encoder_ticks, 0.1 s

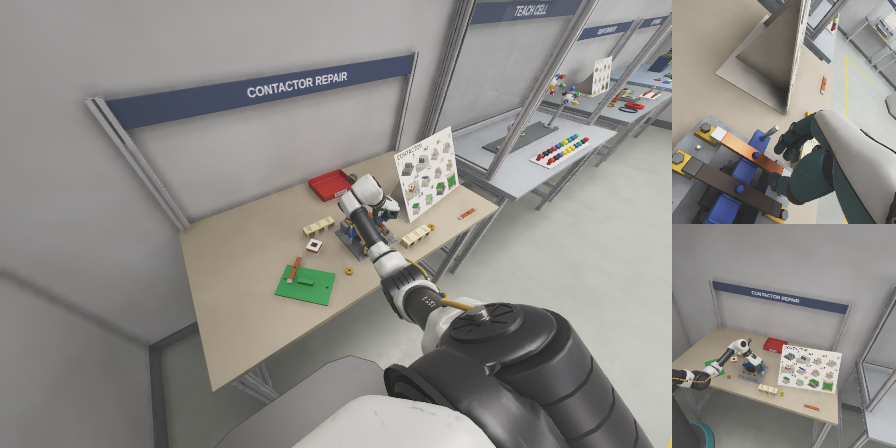R joints 28 22 70 -17 -93 77, 488 -510 105, 0 0 -100, 3 -100 0, 22, tips 15 28 124, 23 65 126, 7 65 125, -10 40 66, -21 39 59. Torso joints 455. Base. Head -32 46. Camera 60 -47 709, 59 -36 -72, -52 -85 0
2372,2299,2848,1856,993,2922,22,15,28,124,23,65,126,7,65,125,-10,40,66,-21,39,59,455,0,0,2048,1690,2570

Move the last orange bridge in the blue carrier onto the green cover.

2366,2293,2820,1850,1024,2941,22,15,28,124,23,65,126,7,65,125,-10,40,66,-21,39,59,455,0,0,2048,1690,2570
